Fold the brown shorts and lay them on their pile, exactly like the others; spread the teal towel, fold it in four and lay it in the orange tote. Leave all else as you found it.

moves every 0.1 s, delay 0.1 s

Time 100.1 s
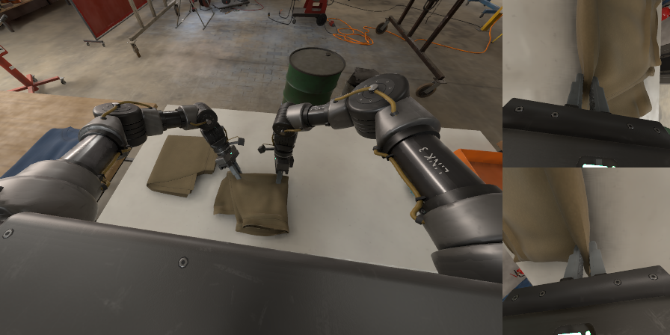C558 R530663334497593464506536593012e568559323 L489662338546577455471465411012e415580333 E508558

R501502500500500500494 L500502500500500500494
R501502500500500500495 L500501500500500500494
R501502500500500500495 L500501500500500500494
R501502500500500499495 L500502500500501501494
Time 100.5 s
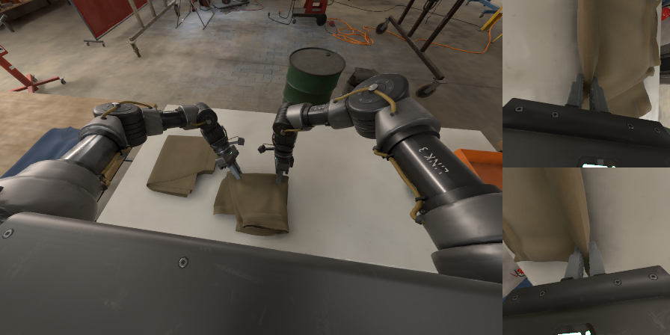C558 R530663334497593464506536593010e568559323 L489662338546577455471464411011e415580333 E508558

L500502500500501501494
hold
hold
R501502500501500500500
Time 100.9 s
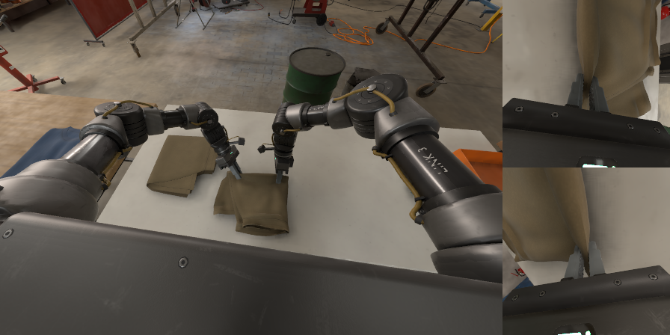C558 R530663334497593463507537593010e567559323 L489662338545577454471464411011e416580333 E508558

hold
hold
R501497500 L499497499501499500500
R501490499501500499500 L499491498502499500500
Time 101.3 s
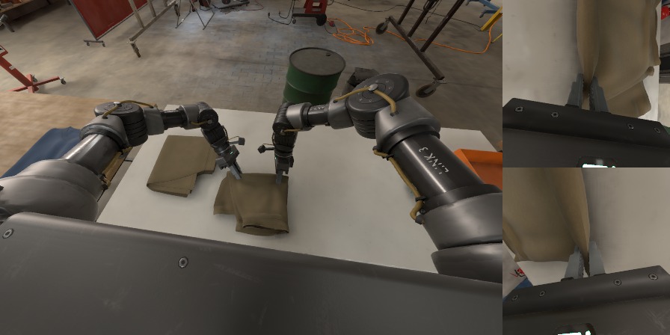C558 R530663334497593464506536593010e568559323 L489662338545577454471464411011e416580333 E508558

R500482498502500499500 L499483496503498500500
R500475498503500499500 L499476495504498500500
R500470497503500500500 L498472494504497499500
R500470496502500500500 L498472494504497499500
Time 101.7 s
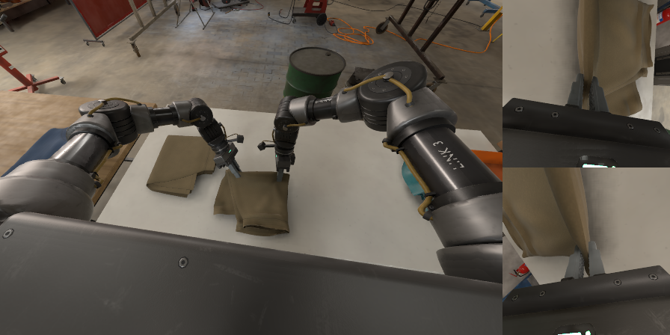C558 R530655333498594466507534594010e570553323 L489654336546579459473468409011e410578332 E508558

R500471496502500500500 L499473494504498500500
R500471496502500500500 L499473494504498500500
R500471495503500500500 L499473494504498500500
R500472495504500500500 L499473494504497499500
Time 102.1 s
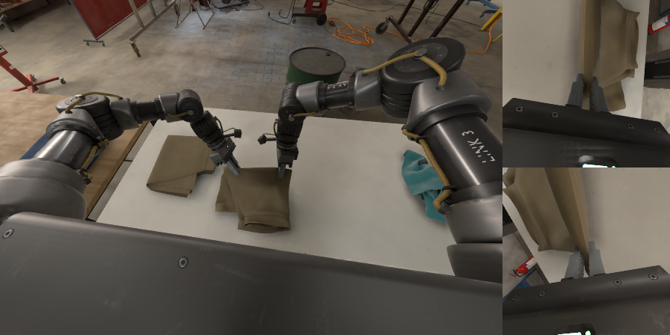C558 R530643331498595470506531595010e575544323 L488643334548581466477474406011e402573331 E508558

R500472494505500499500 L499473493505497500500
R500472493506501499500 L499472493505497500500
R500472493506500499500 L499472493505497500500
R500471493506500500500 L499472493505497499500
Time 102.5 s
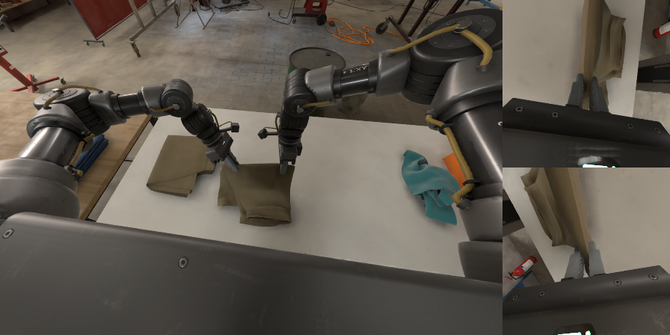C558 R530634329498597476507524597010e579535322 L488634332549582472480480404011e397568329 E508558

R500472493506500500500 L499472493505497499500
R500472494506500500500 L499472494505497500500
R500471495506500499500 L499472495505497500500
R500471495505500499500 L500472496504497500500
